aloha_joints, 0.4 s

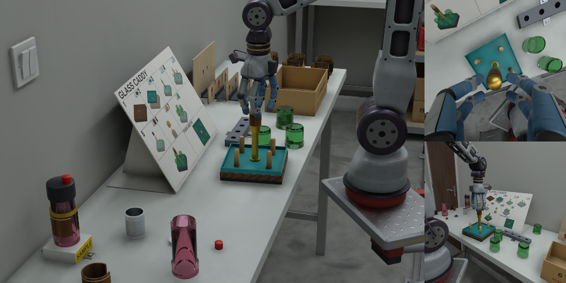R joints 28 -10 128 0 62 117, 595 -150 1003, 0 1 -100, -83 -56 -1, 38, tips 18 -27 147, 18 27 147, -18 27 147, -18 -27 147. Torso joints 291. Base. Camera 1241 1463 1672, -28 -87 -40, -95 31 -2
[0.497, -0.172, 2.232, 0.009, 1.081, 2.041, 0.30, 0.018, -0.027, 0.147, 0.018, 0.027, 0.147, -0.018, 0.027, 0.147, -0.018, -0.027, 0.147, 0.291, 0.000, 0.000, 0.000]

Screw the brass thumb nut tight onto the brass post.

[0.487, -0.194, 2.252, 0.008, 1.085, 1.893, 0.31, 0.018, -0.027, 0.147, 0.018, 0.027, 0.147, -0.018, 0.027, 0.146, -0.018, -0.027, 0.146, 0.291, 0.000, 0.000, 0.000]
